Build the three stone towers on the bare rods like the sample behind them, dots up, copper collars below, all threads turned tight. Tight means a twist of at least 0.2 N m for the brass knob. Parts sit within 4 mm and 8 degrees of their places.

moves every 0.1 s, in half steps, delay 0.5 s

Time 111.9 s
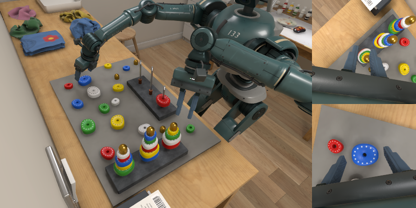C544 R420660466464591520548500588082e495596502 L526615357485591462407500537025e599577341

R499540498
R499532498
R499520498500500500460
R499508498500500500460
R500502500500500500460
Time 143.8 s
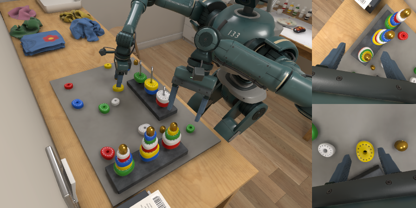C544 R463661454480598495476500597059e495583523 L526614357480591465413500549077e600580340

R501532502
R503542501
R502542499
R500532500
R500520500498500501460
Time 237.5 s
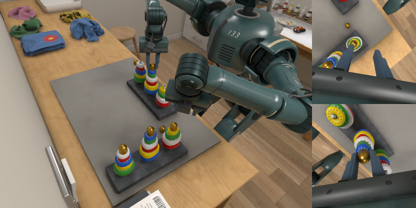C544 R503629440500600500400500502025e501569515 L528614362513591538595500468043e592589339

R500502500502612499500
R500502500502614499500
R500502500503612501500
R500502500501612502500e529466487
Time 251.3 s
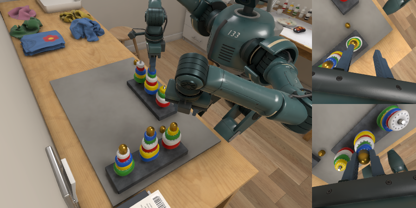C544 R503630440500600500490500600025e506560513 L528614362513591538595500468043e592589339

R498474501 L494506510496486502500
R494454506 L489520522492470502500
R491438516 L483540532487454500500
R477438542 L480556538482442501500
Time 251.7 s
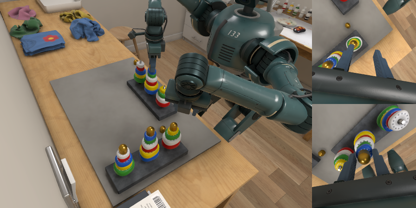C544 R503630440500600500490500600036e506560513 L528614362513591538595500468043e592589339

R459450572 L478562539482438501500
R446464595 L479566541483438498500
R440478605e508508591 L481570540482438496497
R441490606 L482570539483438493500
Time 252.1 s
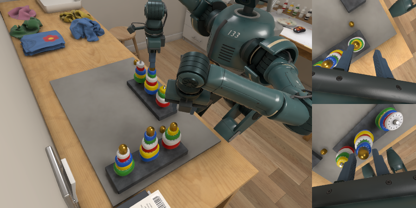C544 R502623441500600500490500600036e507559514 L526618366506593536599500484043e594589338

R441494606503500501500 L483572541485436492500e466498509
R441500606 L483572541486438491500e455500513
R441502606 L485572540487440489500e446504518
R447506599 L489572538489444488500e442506522
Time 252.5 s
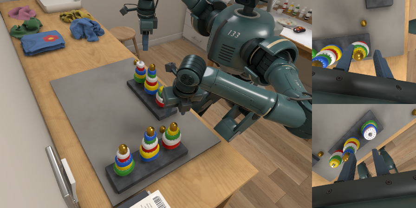C544 R493613457500600499490501600036e508558528 L522631374494597522596500528042e596592338

R452506587 L488568533492448489500e444510523
R462504568 L491554525494460492500e456512519
R475504543 L495540516497476495500e471512513
R489502522 L499522507499488498500e490512503
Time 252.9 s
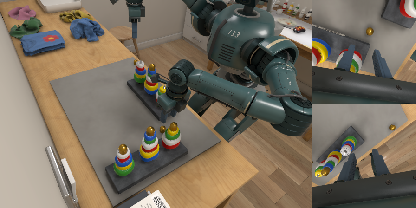C544 R481612481500600500490500600036e510562547 L518647383493599507574500568040e589592339

L501508502e495506503
L500500500500500500500
R500500500 L500500500
hold
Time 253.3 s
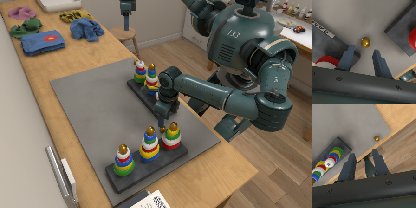C544 R472614497500600500490500600036e513568558 L516660389499600500548501588040e577594344

hold
L502516499
L502532499
L503542501
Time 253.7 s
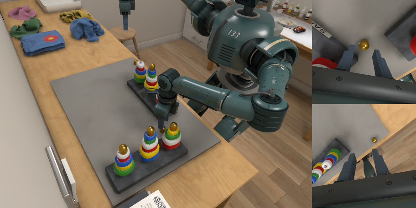C544 R471614499500600500490500600036e514569560 L516662390500600500544500590040e576595345

L501540502
L502532499
L500520500500500500460
L500510500
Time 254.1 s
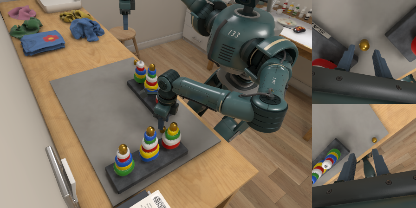C544 R471614499500600500490500600036e514569560 L517664390500600500545500589040e576596345

hold
hold
hold
hold
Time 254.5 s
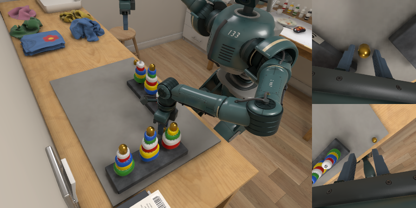C544 R471614499500600500490500600036e514569560 L517672390500600500545500589040e575600345

L500496500
L500482500500498500500
L499462503500492500500
L499440512500470500500
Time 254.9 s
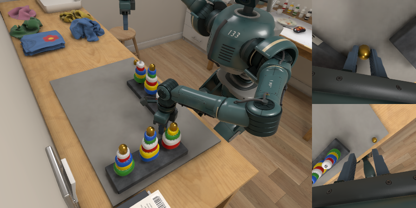C544 R471614499500600500490500600036e514569560 L517673390500600500545500589025e575600345

L501424522500448500500
L498422530500434500500e491458509
L499430532500426500500e485460515
L498438535499420498500e483464516
L499442537502418499500e483466518
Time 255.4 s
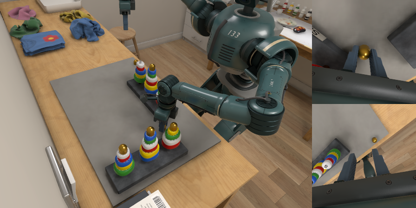C544 R471614499500600500490500600036e514569560 L517667390500600500540500592025e575599345

L498446538500416500500e484466517
L498450539500414500500e484466520
L498454542500414500500e481464524
L498456542502416499500e482464526
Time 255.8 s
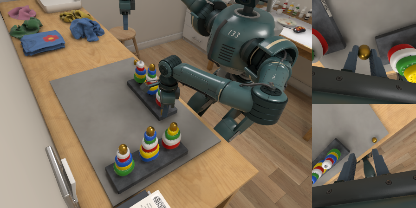C544 R471614499500600500490500600036e514569560 L517651396499600500490500600025e574591347

L498460547502416499500
L500466550500416500500
L499478553500422500500
L498488551500432500500
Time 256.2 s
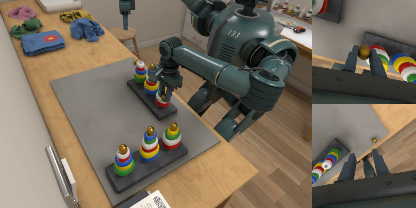C544 R471614499500600500490500600036e514569560 L516640405500600500434500575025e570583351

L499502544502454499500
L499510532502478499500
L500508516500492500500
hold
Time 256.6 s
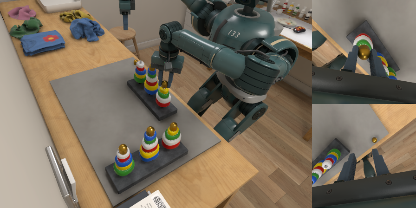C544 R471614499500600500490500600036e513569560 L516632415499600499403500523025e566576357

hold
hold
L500502496
L502504492
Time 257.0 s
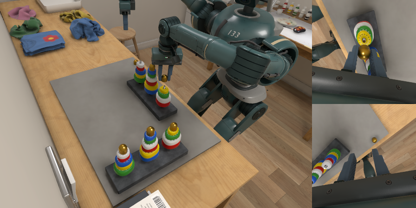C544 R471614499500600500490500600036e513569560 L516633423500600500400500494025e561573363

L504506486
L503508485
L503512489
L503516494
L503520496
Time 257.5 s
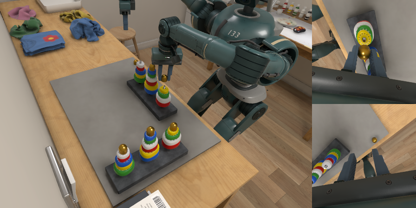C544 R471614499500600500490500600036e514569560 L516633423500600500400500494025e561573363

L499520498
L500516500
L500512500
hold
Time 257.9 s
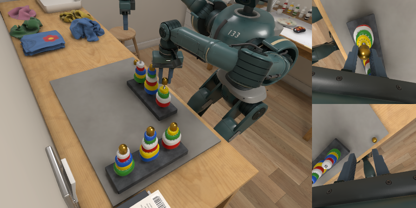C544 R471614499500600500490500600036e514569560 L516635421500600500400500494025e562574361

hold
L500504500500528500500
L499504498500560500500
L499504498500588500500e498512496
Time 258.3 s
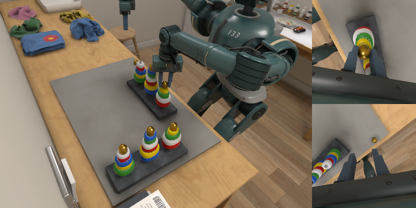C544 R471614499500600500490500600036e514569560 L517639420500600500400500494025e562576360

L499504498500604500500
L499504498500614500500
L499504498500616500500
L497504499500618500500
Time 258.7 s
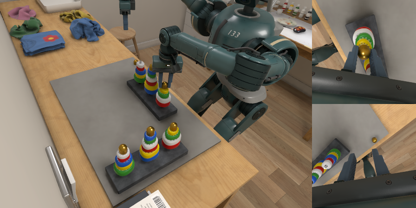C544 R471614499500600500490500600036e513569560 L517639420500600500400500502025e562576360

L497504499500616500500
L496504497501616502500e498516496
L497504499501618502500
L497504499501616502500
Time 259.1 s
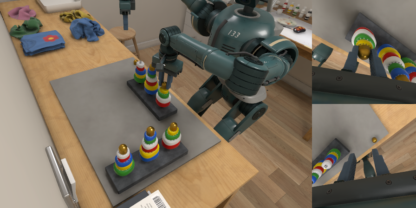C544 R471614499500600500490500600036e514569560 L517639420500600500426500567025e561579359

L496504500500616500500
L496504500500618500500
L496504500501618502500e497512499
L496504500501616502500
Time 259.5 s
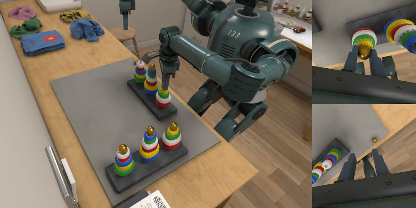C544 R471614499500600500490500600036e514569560 L517639420500600500502500600025e560583359

L497504499501616502500
L497504499500618500500
L498504501500616500500
L498504501500618500500
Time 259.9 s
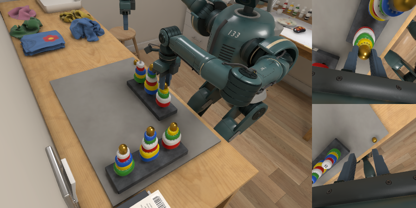C544 R471614499500600500490500600036e514569560 L517639420500600499577500564025e559587358

L498504501501618502500e498508501
L498504501501616502500
L498504501500616500500
L500504500500618500500
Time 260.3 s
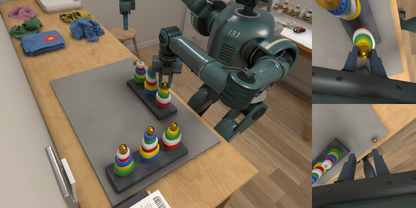C544 R471614499500600500490500600036e513569560 L517639420500600500599500484025e559590358

L500504500500618500500
L500504500500618500500
L500504500500614500500
L500504500500598500500e500502500
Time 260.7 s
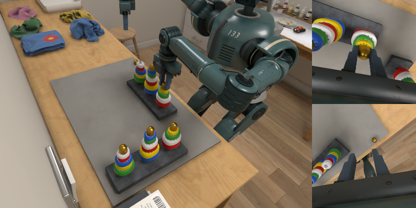C544 R471614499500600500490500600036e514569560 L517639420500600500553500415025e559592358

L501504497500572500511
L499504498500518500500
L499504498500460500500
L500498500500418500500
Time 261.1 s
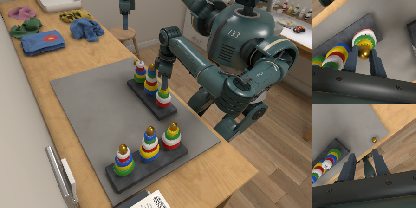C544 R471614499500600500490500600036e514569560 L516639420500600500470500405025e558595358

L500494500499398498500
L500496500499390498500
L500498500500388500500
L500500500500388500500
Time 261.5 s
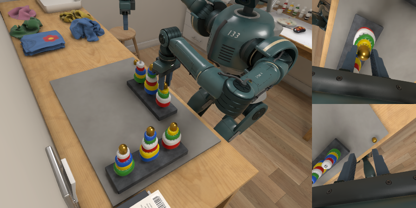C544 R471614499500600500490500600036e514569560 L516640420500600500430500429034e558595358

L500500500500386500500e505482497
L501500502500386500500
R500502500 L500500500500388500500
L500500500500388500500
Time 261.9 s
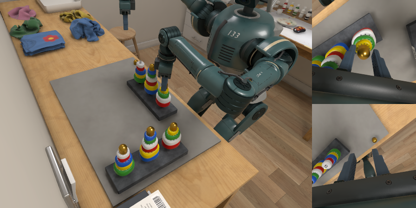C544 R471614499500600500490500600036e514569560 L516639420500600499492500400036e558594358

L500500500500386500500
L500500500500386500500
L500500500500386500500
L500500500500386500500e504482500
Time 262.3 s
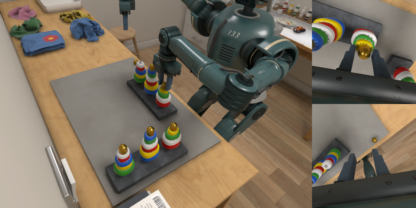C544 R471614499500600500490500600036e514569560 L516639420500600500569500427036e559591358

L500500500500386500500
L500500500500386500500
L499500503500388500500
L500500500500388500500e504482503
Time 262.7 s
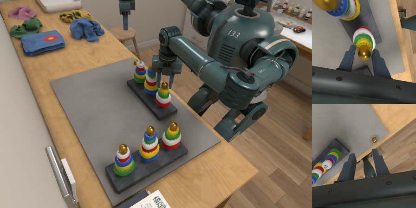C544 R471614499500600500490500600036e513569560 L516639420500600500600500502036e559589358

L500500500500388500500
L500500500500386500500
L500500500500386500500
L500500500500386500500
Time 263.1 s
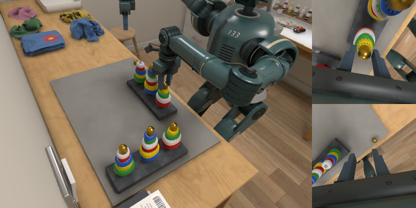C544 R471614499500600500490500600036e513569560 L516639420500600500565500576036e560586358

L501500502502388499500e505478504
L501500502500388500500
L500500500499386498500
L500500500499388498500
